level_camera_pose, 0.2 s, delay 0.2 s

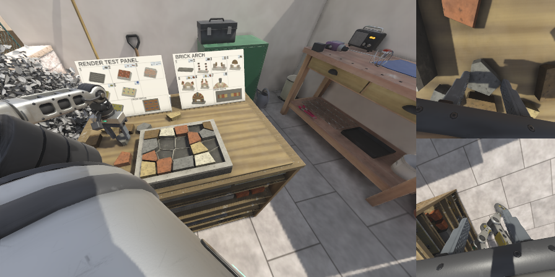R 490 288 -68, 0 100 -1, 13 -1 -99, 58. L -395 450 435, -1 100 0, -100 -1 4, 55. Base. Head 37 47. Camera 496, 0 73 68, 100 0 0
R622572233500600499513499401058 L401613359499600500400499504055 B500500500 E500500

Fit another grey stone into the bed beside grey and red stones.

L409598355499600500407499537045
